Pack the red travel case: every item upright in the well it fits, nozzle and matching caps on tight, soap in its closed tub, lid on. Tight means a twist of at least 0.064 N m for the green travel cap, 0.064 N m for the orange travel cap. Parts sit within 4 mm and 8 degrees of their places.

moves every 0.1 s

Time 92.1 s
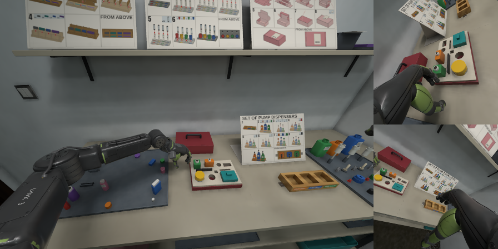C531 R596533289500600500517500598096t515488623i521606624m504606625r487607622l472604602e631540232 L492625366503600498418501443044t515483624i524424625m506423625r490460566l479461560e410570310 E510530

L445498524501479501500t500489498i499505499m500505499r500499498l500499498
L445500524500479501500t500497500i500502500m500501500r500499500l500499500e479493488
L444500525500479501500t500490499i499506500m500505500r500500498l500500498
L445499525500479501500t500505501i500498501m500499501r500500501l500500501
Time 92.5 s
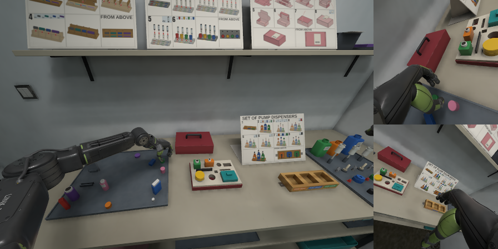C531 R596533289500600500517500598096t515488623i521606624m504606625r487607622l472604602e631540232 L468626377502600499440501420032t515475624i523429625m506427625r490460565l479461558e400568305 E510530

L444499525500479501500i500497500
L445499524500479501500
L445500524500479501500
L445503524501479501500e497498498
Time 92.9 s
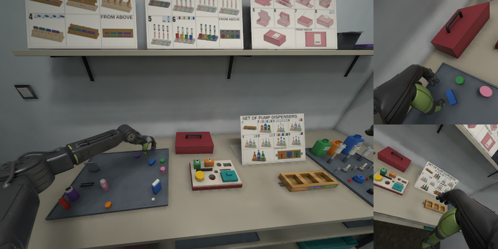C531 R596533289500600500517500598096t515488623i521606624m504606625r487607622l472604602e632540232 L444626389502600499469500405042t515482624i523425625m506425625r490459566l479460559e396568301 E510530

L446506524501479501500e501499501
L449511522500480501500e506503505
L455518520500482501500
L469524514500488501500
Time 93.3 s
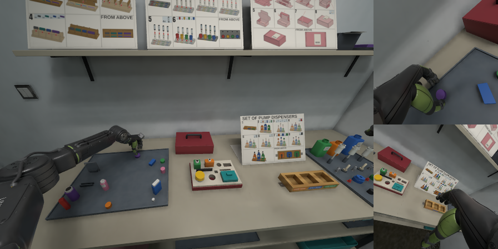C531 R596533289500600500517500598096t515488623i521606624m504606625r487607622l472604602e632541232 L423633398501600499497499400042t515482624i523425625m506425625r490459566l479460560e398569302 E510530

L483524507501494501500
L494515502501498501500
hold
hold
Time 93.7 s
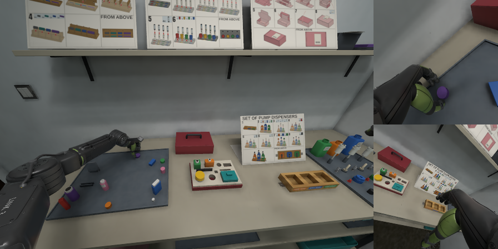C531 R596533289500600500517500598096t515488623i521606624m504606625r487607622l472604602e632541232 L420638400500600500500500400042t515482624i523425625m506425625r490459566l479460560e400572303 E510530

hold
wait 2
L501499499
L502499499
hold
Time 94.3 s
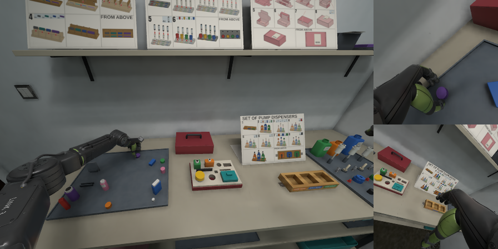C531 R596533289500600500517500598096t515488623i521606624m504606625r487607622l472604602e632541232 L420638400500600500500500400042t515482624i523425625m506425625r490459566l479460560e401572304 E510530

hold
hold
L499506499500499500500
L498512499
L499513499
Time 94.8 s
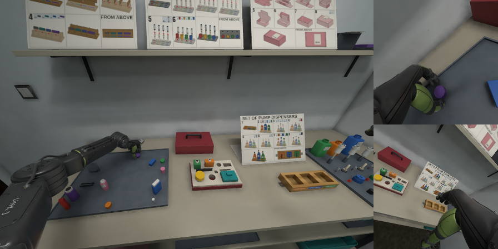C531 R596533289500600500517500598096t515488623i521606624m504606625r487607622l472604602e632541232 L420642400500600500501500400042t515482624i523425625m506425625r490459566l479460560e401574304 E510530

L499509499
L499505499
L500500499
hold
Lt500494500i500504500m500505500
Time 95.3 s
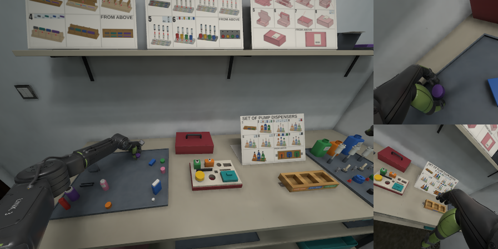C531 R596533289500600500517500598096t515488623i521606624m504606625r487607622l472604602e632541232 L420644400500600500501500400042t515482624i523425625m506425625r490459566l479460560e402575304 E510530

hold
Lt500495500i500504500m500505500
Lt500496500i500504500m500505500
Lt500496500i500504500m500505500
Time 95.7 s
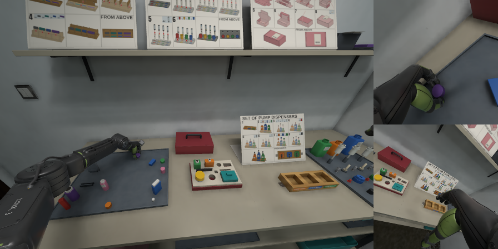C531 R596533289500600500517500598096t515488623i521606624m504606625r487607622l472604602e632541232 L420644400500600500501500400031t515476624i523430625m506431625r490459566l479460560e402575304 E510530

Lt500499500i500504500m500505500
Li501500500m500501500
Lt500491498i500502499m500503498r500500499l500500499
Lt501483496i499505499m500506498r500500497l500500497
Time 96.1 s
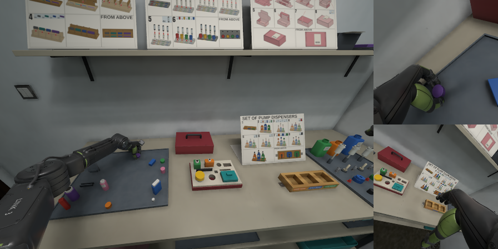C531 R596533289500600500517500598096t515488623i521606624m504606625r487607622l472604602e632541232 L420644400500600500501500400029t516476625i524431625m506433625r490459566l478460559e402575304 E510530

Lt501480495i499508498m500508497l501500497
Lt501483495i499509498m500509497r500500497
L500499499t501483495i499510497m500511496r500500497l501499498
Ll500500498
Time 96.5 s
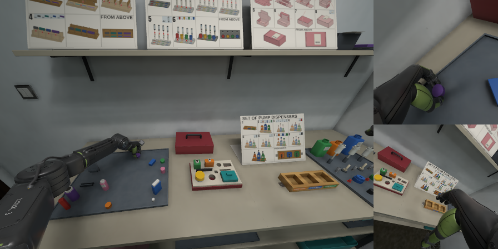C531 R596533289500600500517500598096t515488623i521606624m504606625r487607622l472604602e632541232 L420644400500600500501500400026t516473624i524432625m506433625r490459561l479460555e402575304 E510530

Li498510498r500500497l500500498
Lt501482495i498509498l500500498
L500497498m499509497r500499497l500499498
L498485496
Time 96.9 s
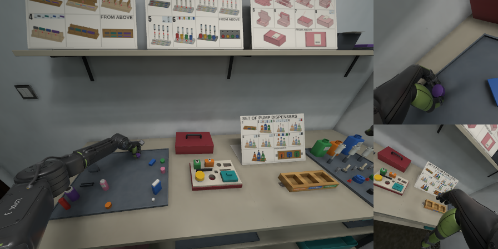C531 R596533289500600500517500598096t515488623i521606624m504606625r487607622l472604602e632541232 L420644400500600500501500400026t516474624i524432625m506433625r490459559l479460553e402575304 E510530

L494472492500502500500r500499498l500499498
L485465480500504500500
L476465467500507500500e462480469
L469472458500509500500r499499499l500499499e460483461
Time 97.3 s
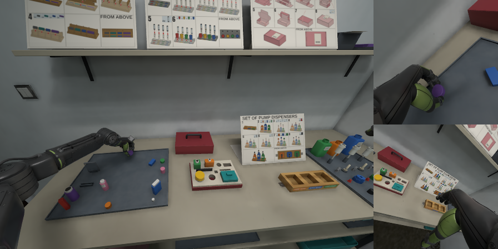C531 R596533289500600500517500598096t515488623i521606624m504606625r487607622l472604602e631540232 L412629390500600501493500400026t516474624i524432625m505433625r490458557l478459551e390568295 E510530

L465481453500510499500e462486455
L463488450499511499500
L464493450499511500500
L464495450500511500500
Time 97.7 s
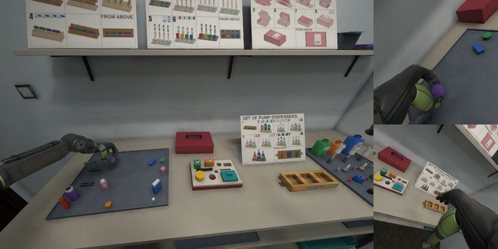C531 R596533289500600500517500598096t515488623i521606624m504606625r487607622l472604602e632540233 L397625369500600500478500403026t516474624i524432625m505433625r490458556l478458551e376562275 E510530

L463496449500512500500
L463496450500512499500
L463496450499511499500
L464497451499511500500
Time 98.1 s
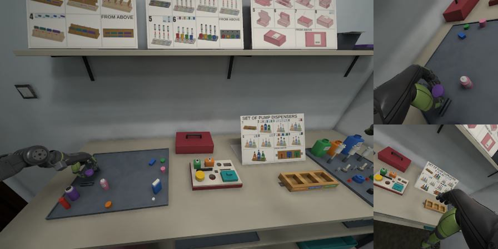C531 R596533289500600500517500598096t515488623i521606624m504606625r487607622l472604602e632540233 L383623350500600501463501407026t516474624i524432625m505433625r490458556l478458551e369557256 E510530

L466497453499510500500
L472497462500508500500
L480497472500506500500
L490498485
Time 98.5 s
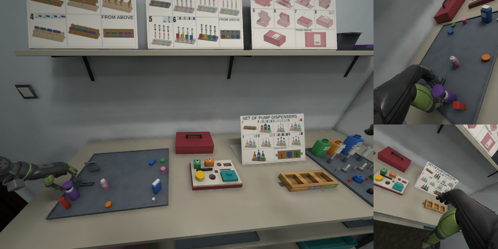C531 R596533289500600500517500598096t515488623i521606624m504606625r487607622l472604602e632540233 L371622334500600501452501412026t516474624i524432625m505433625r490458556l478458551e368553243 E510530

L497499495499501500500
hold
Lt500482495r500499500
L500500500
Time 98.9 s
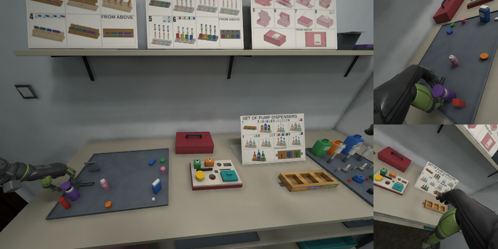C531 R596533289500600500517500598096t515488623i521606624m504606625r487607622l472604602e632540233 L370623333500600500451500413026t515474624i524432625m505433625r490457556l478458551e368553243 E510530

L501503500500500499500
L501506500501500498500
L501506500
L501504500500500499500
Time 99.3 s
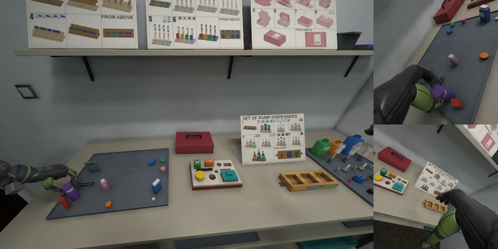C531 R596533289500600500517500598096t515488623i521606624m504606625r487607622l472604602e632540233 L370625333502600501451502413026t515474624i524432625m505433625r490457556l478458551e368553244 E510530

L501503500
L501502500
L500503499
L500504499
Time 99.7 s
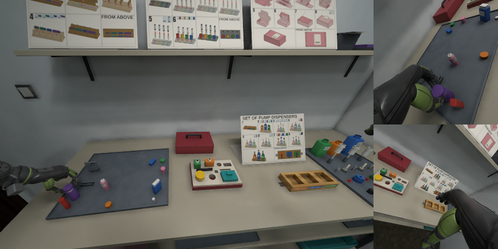C531 R596533289500600500517500598096t515488623i521606624m504606625r487607622l472604602e632540233 L370627333503600500451502413026t515474624i524432625m505433625r490457556l478458551e368554244 E510530

L501503499
hold
hold
hold
L500502500t501477493i499512497m500512495
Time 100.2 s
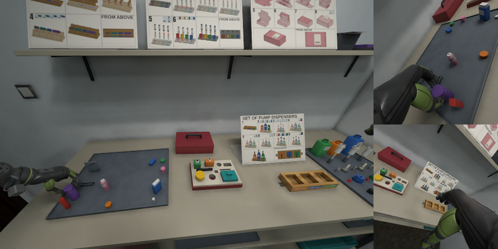C531 R596533289500600500517500598096t515488623i521606624m504606625r487607622l472604602e632540233 L370628333503600500451502413026t515474624i524432625m505433625r490457556l478458551e368554245 E510530

L500506500t501476492m500513495
L501507499
L501509499t502475492
L501510499
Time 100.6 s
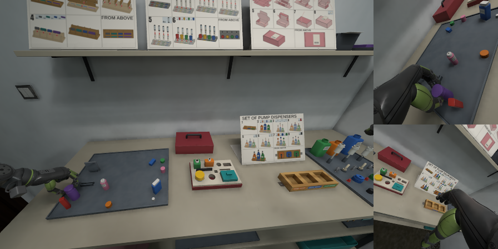C531 R596533289500600500517500598096t515488623i521606624m504606625r487607622l472604602e631540234 L369629334503600501451503413025t515473624i524433625m506434625r490457556l478458551e367554246 E510530

L500508499
L500503499499501500500
L500497499
L500493500
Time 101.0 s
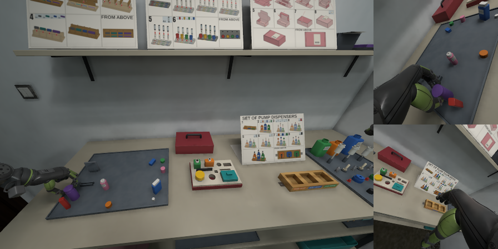C531 R596533289500600500517500598096t515488623i521606624m504606625r487607622l472604602e632540233 L370628333503600501451502413025t515473624i525433625m506434625r490457556l478458551e368554245 E510530

L500489500
L501491499
hold
hold
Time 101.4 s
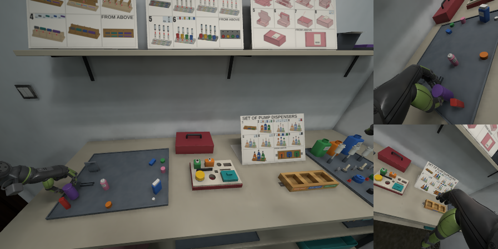C531 R596533289500600500517500598096t515488623i521606624m504606625r487607622l472604602e632540233 L370626333503600501451502413025t515473624i525433625m506434625r490457556l478458551e368554244 E510530

hold
L504483500
L510468501
L524461503500501500500
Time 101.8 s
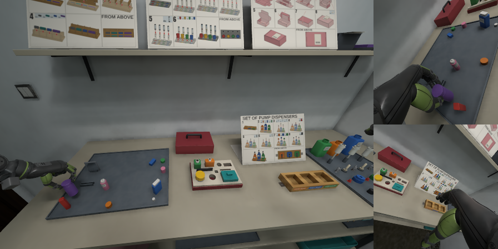C531 R596533289500600500517500598096t515488623i521606624m504606625r487607622l472604602e632540233 L373618334503600501450502413025t515473624i525433625m506434625r490457556l478458551e368552242 E510530

L540462505500502500500e500498494
L552470507500502500500e500501501
L559480508500503500500t503476492i497512496
L563489509500503499500
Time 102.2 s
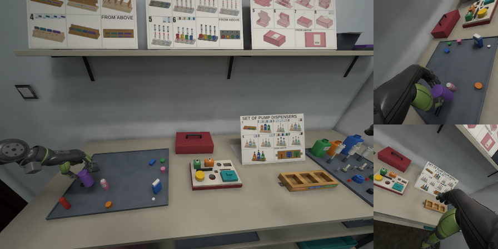C531 R596533289500600500517500598096t515488623i521606624m504606625r487607622l472604602e632540233 L395607337502600500447502415025t515473624i524433625m506434625r490457556l478458551e368552243 E510530

L563494509500503499500
L564498509500503499500
L563499508500503499500t501482495i499509498m501508497r500500499
L563499508500503500500t501483495
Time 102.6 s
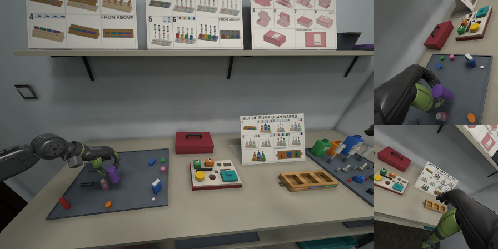C531 R596533289500600500517500598096t515488623i521606624m504606625r487607622l472604602e632540233 L423606340503600500443502418026t516474624i524432625m506434625r490457556l478458551e369555254 E510530

L563498508501503500500
L564498508501503499500
L564498508500503499500e518511548
L563499508500503500500
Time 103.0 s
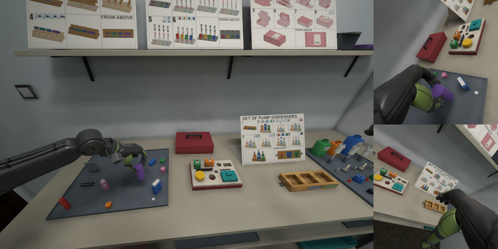C531 R596533289500600500517500598096t515488623i521606624m504606625r487607622l472604602e632541233 L451606344503600500439502420026t516474624i524432625m506434625r490457555l478458551e375562274 E510530

L563499508500503500500t501481495m499509497
L563499507500502499500t501480494i498510497
L562498508501502499500m500510496
L562498508501503500500
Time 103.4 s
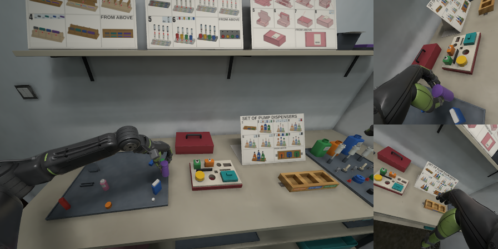C531 R596533289500600500517500598096t515488623i521606624m504606625r487607622l472604602e632541232 L478606348503600500436502423026t516474624i523432625m506434625r490457555l478458551e389567295 E510530

L563499507500503500500t501479494i499511497e548505541
L563499507500503500500t501481495i499509498m500509497e552503537
L562500507501503500500t501480494i499510497e552503531
L561503507501503499500t501477493i498511497m500511496e554502526
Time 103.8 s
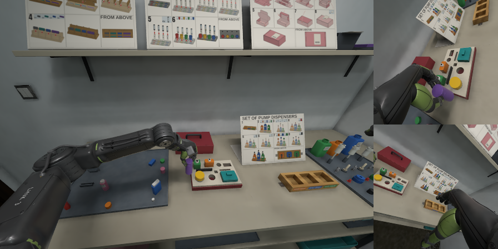C531 R596533289500600500517500598096t515488623i521606624m504606625r487607622l472604602e631540232 L506607351503600500433502426026t516474624i524433625m506434625r490457555l478458551e411568311 E510530

L561505508501503499500t501475492i498512497m500512496
L557512507
L551520506501502500500m499512495
L535526504
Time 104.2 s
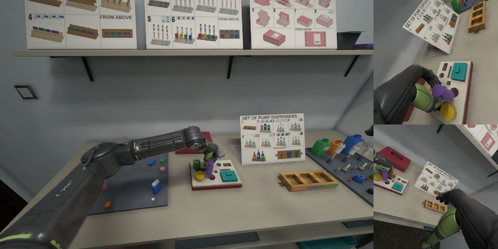C531 R596533289500600500517500598096t515488623i521606624m504606625r487607622l472604602e631540232 L530613355503600500430502428025t515473624i524432625m506434625r490457555l478458551e435571318 E510530

L518526502501501499500
L504517501
hold
L498500499
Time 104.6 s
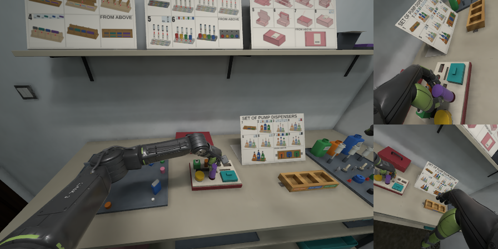C531 R596533289500600500517500598096t515488623i521606624m504606625r487607622l472604602e631540232 L533619355503600501430503429025t515473624i524433625m505434625r490457555l478458551e440575318 E510530

hold
hold
hold
L498498499
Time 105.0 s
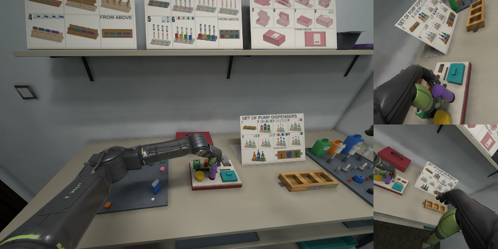C531 R596533289500600500517500598096t515488623i521606624m504606625r487607622l472604602e631540232 L533620355503600501430503429025t515473624i524433625m505434625r490457555l478458551e440575318 E510530

L497498499
hold
hold
hold
L499501500
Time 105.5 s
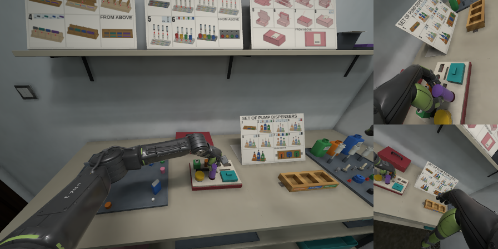C531 R596533289500600500517500598096t515488623i521606624m504606625r487607622l472604602e631540232 L533620355503600501430503429025t515473624i524433625m505434625r490457555l478458551e439575318 E510530

L499503500499501500500
L499504499
L499503499500500499500
L498503499
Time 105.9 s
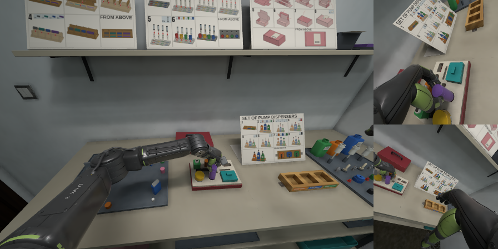C531 R596533289500600500517500598096t515488623i521606624m504606625r487607622l472604602e631540232 L533622355504600500429503429025t515473624i524433625m505434625r490457555l478458551e439576317 E510530

L498503499
L499504499
L499505499
hold
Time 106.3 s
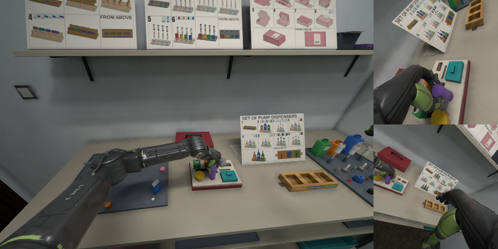C531 R596533289500600500517500598096t515488623i521606624m504606625r487607622l472604602e631540232 L533624355504600500430503429025t515473624i524433625m505434625r490457555l478458551e439578317 E510530

hold
hold
L499506499
L499512499
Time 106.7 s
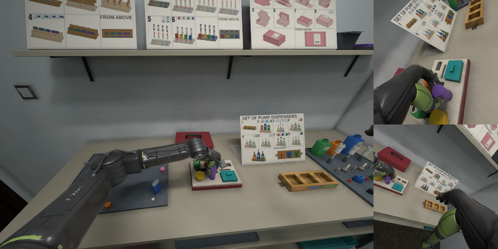C531 R596533289500600500517500598096t515488623i521606624m504606625r487607622l472604602e631540232 L533626355504600500430503429025t515473624i524433625m505434625r490457555l478458551e439579317 E510530

L499512499e502504499
L499507499t501481494i498510497m500509497e501500500
Lt500494499i499503499m500503499
L498500499t500501500i500499500m500499500
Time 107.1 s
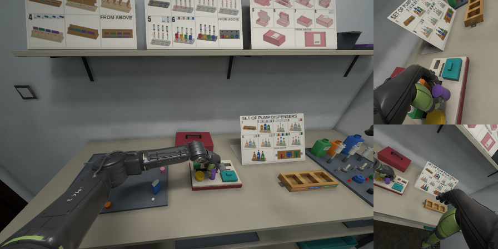C531 R596533289500600500517500598096t515488623i521606624m504606625r487607622l472604602e631540232 L533629355504600500430503429027t515475624i524432625m505433625r490457555l478458551e439579317 E510530

Lt500503500i500497500m500497500
Lt500505500i500495500m500495500
Lt500506500i500493500m500493500r500502504l500502503
Lt500504500i500496500m501495500r500501503l500501503
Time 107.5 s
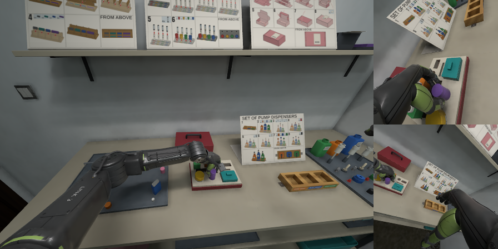C531 R596533289500600500517500598096t515488623i521606624m504606625r487607622l472604602e631540232 L533629355504600500430503429039t515480624i524425625m505427625r490458558l478459552e439580317 E510530

Li500499500r500502507l501502506
Lr500501504l501501503
Ll501502503
Lr500500502l501501503
hold
Lr500500502
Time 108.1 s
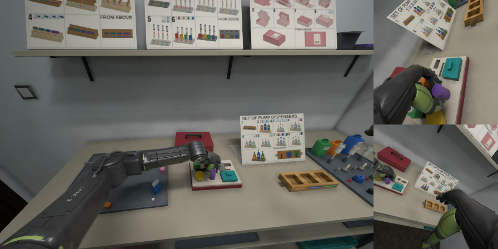C531 R596533289500600500517500598096t515488623i521606624m504606625r487607622l472604602e631540232 L533629355504600500430503429040t515481624i524425625m506425625r490460564l479461559e439580317 E510530

L499497499r500500502l500500501
L499491499
L498484499
L494482498
